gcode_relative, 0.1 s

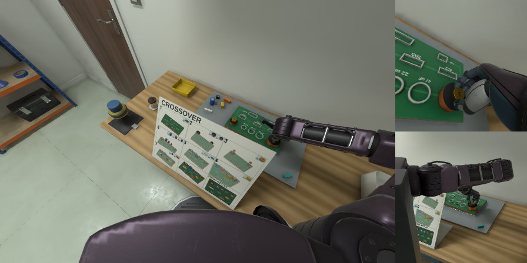R 422 -362 70, 0 0 -100, 53 -85 0, 18, tips 7 25 103, 22 54 105, 3 57 105, -8 34 47, -18 34 43. Base. Camera 121 -3 604, 54 0 -84, 0 -100 0

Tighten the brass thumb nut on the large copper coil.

G91 G1 X0.0 Y0.0 Z0.0 A0.0 B0.0 C0.0 S25.0
M100 (thumb) 0.5 -2.9 -0.1
M100 (index) 0.4 3.2 0.0
M100 (middle) 0.0 2.7 0.1
